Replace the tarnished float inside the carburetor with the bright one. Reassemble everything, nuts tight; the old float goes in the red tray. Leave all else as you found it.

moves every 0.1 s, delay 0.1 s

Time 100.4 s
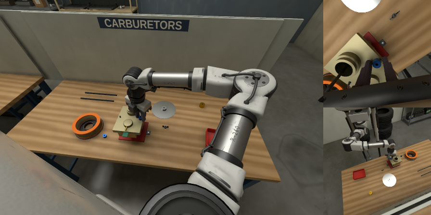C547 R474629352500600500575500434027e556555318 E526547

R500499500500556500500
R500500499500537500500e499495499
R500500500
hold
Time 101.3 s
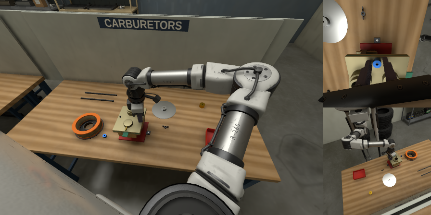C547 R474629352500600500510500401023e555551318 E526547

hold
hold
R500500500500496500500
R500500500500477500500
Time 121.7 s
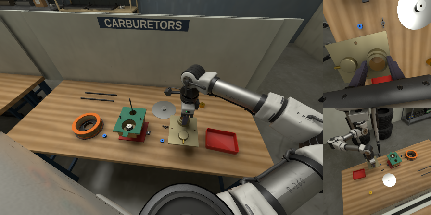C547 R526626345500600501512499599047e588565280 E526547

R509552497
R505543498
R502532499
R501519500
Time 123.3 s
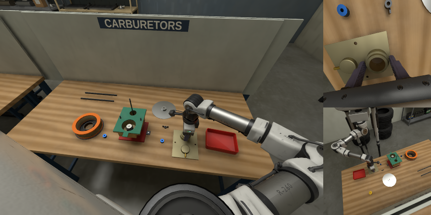C547 R531654344500600500512500599058e590580278 E526547

R500477500
R499468500500498500500
R496466500500493500500
R483466500500484500500
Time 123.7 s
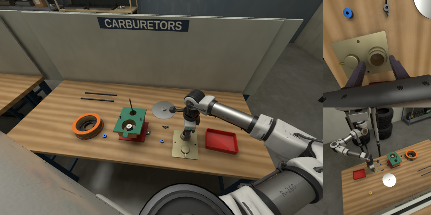C547 R530645344500600500510500600058e590574278 E526547

R468468500500476500477
R456474500499472500500
R451480500500471499500
R448483500500470500500
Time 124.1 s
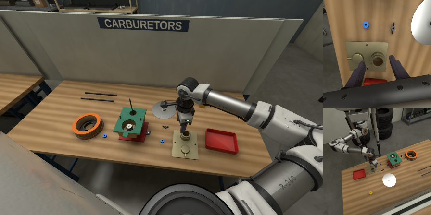C547 R520634344500600500482500598058e587569285 E526547

R447483500500470500500
R447482500500471500500e473498539
R448482500500471500500e470497538
R448483500500471501500
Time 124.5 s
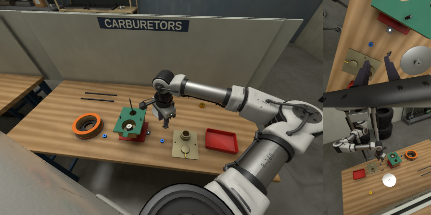C547 R496625344500600500439500579035e574566305 E526547

R448483500500471501500
R448483499500471500500
R449484500500471500500
R451496500500471500500
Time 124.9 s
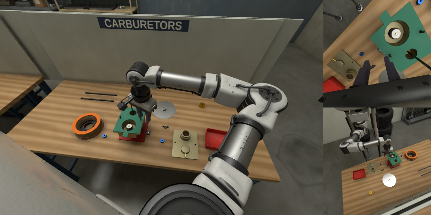C547 R475618345500600500412500548035e558563319 E526547

R458509500500472500500
R473520500500479501500
R489523500500487501500
R498517500501494500500
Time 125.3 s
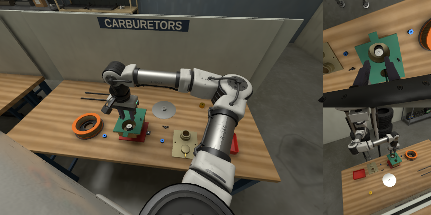C547 R461621345500600499401500517035e548565325 E526547

R500507500501498500500
hold
hold
hold
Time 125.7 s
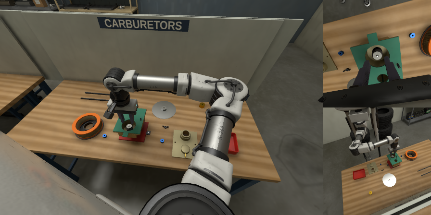C547 R460626345500600500401500512035e548568326 E526547

R499508500
R498517500
R498521500
R499519500
R500515500
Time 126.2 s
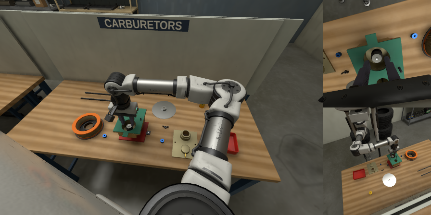C547 R460631345500600500401500512035e548570326 E526547

R500511500
R500507500
R500504500
hold
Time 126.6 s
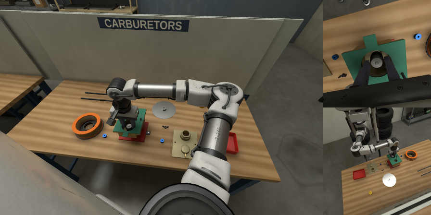C547 R460636345500600500401500512035e547573327 E526547

hold
R500500500500500500466
hold
hold
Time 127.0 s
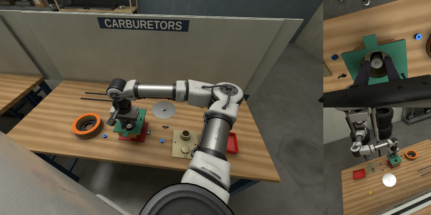C547 R460636345500600500401500512032e548573327 E526547

hold
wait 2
R500491500
R500481500
R500474499
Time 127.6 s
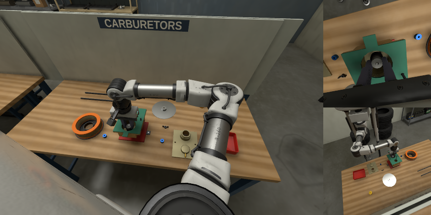C547 R460635345500600500401500512025e548572327 E526547

R497473498
R485474495
R470477491
R459490487
